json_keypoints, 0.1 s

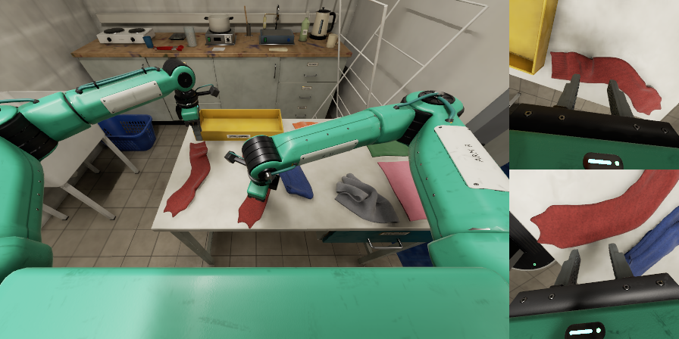R 414 -25 956, 20 -6 -98, 93 -31 21, 44. L 641 213 1002, -1 -1 -100, -97 -23 1, 42. Base. Head 0 52. Camera 132 1 1426, 62 0 -79, 0 -100 0
{"right": {"points": [390.4, -18.3, 1073.6, 384.6, -14.9, 949.5, 444.2, -35.2, 962.9]}, "left": {"points": [642.1, 214.5, 1122.2, 611.1, 205.9, 1002.5, 671.8, 220.3, 1002.0]}, "base": [0.0, 0.0, 0.000], "head": [-0.001, 0.901]}

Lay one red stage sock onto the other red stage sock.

{"right": {"points": [396.3, 26.2, 1074.9, 385.0, 31.7, 951.3, 445.1, 11.2, 961.7]}, "left": {"points": [652.5, 224.3, 1114.0, 621.1, 216.1, 994.4, 682.1, 229.5, 993.8]}, "base": [0.0, 0.2, 0.000], "head": [0.000, 0.901]}
